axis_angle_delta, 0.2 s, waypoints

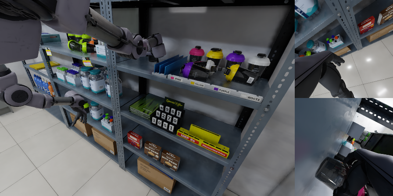R 842 -62 1320, 97 12 -19, -12 99 1, 73, tips 14 3 124, 24 89 126, 5 92 125, -15 99 122, -37 89 109. L 330 263 858, -50 0 -87, -85 -18 49, 96, tips 15 12 123, 26 -105 124, 5 -106 125, -16 -106 122, -40 -102 103. Base. Camera -109 -518 1529, 77 40 -50, 47 -88 3

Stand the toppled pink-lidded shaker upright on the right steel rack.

right position: -0.1 0.0 -0.2; rotation: 0.25 0.97 -0.06 0.2; gripper: 5.9; thumb: -0.1 0.0 0.0; index: 0.0 0.0 0.1; middle: 0.0 0.1 0.0; ring: 0.0 0.1 0.0; little: 0.0 0.0 0.1
left position: 0.0 0.0 0.0
base: 0.0 0.0 0.0
